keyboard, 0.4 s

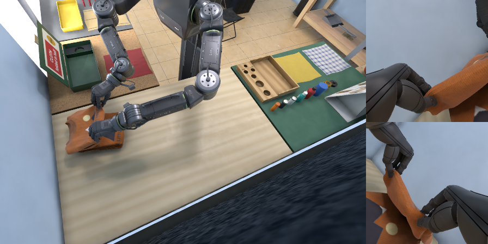R -317 669 431, -34 87 -36, -61 -49 -62, 2, tips 14 31 105, 19 47 107, 1 45 106, -11 40 103, -23 40 92. L -297 669 291, -47 87 -13, 84 49 24, 2, tips 14 -29 105, 18 -44 106, 2 -44 106, -11 -39 102, -23 -40 92. Base. Camera 819, 7 88 48, 100 -8 0

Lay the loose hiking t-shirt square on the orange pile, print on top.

R> d22 f23 w2 i1 l1 x2 L> d22 f23 w3 e1 l1 x2
